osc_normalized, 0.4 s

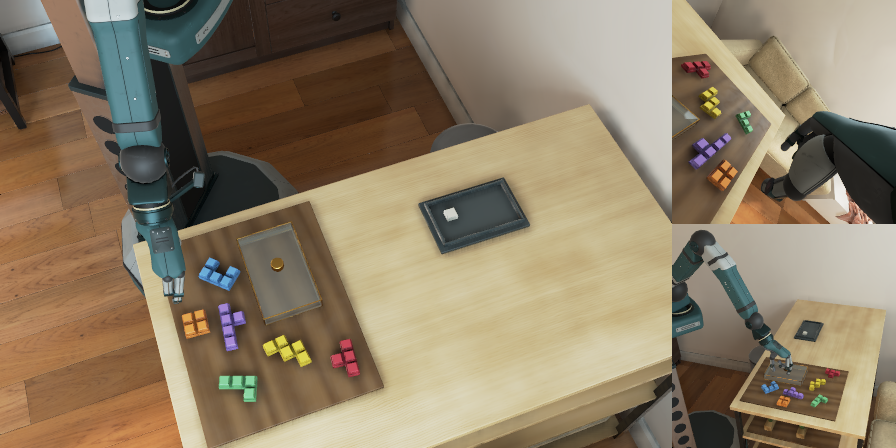R 297 -515 198, -13 -9 -99, 59 -81 0, 32, tips 15 14 124, 15 79 126, 6 43 75. Base. Camera 788 -967 1372, -19 48 -86, 94 34 -2

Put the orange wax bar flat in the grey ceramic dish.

[0.000, -0.001, -0.226, 0.000, 0.000, 0.000, 0.34, 0.000, 0.000, 0.000, 0.000, 0.000, 0.000, 0.000, 0.000, 0.000, 0.000, 0.000, 0.000]
